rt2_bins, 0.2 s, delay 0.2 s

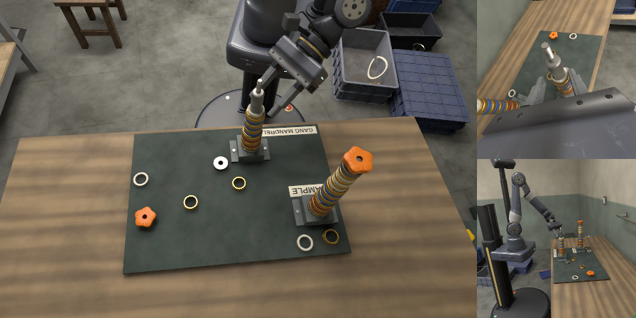R 429 33 205, 57 -52 -63, -67 -74 0, 48. Base. Camera 820 31 674, -47 -5 -88, -18 98 4

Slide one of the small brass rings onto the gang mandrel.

0 138 164 124 128 128 126 164 128 128 128
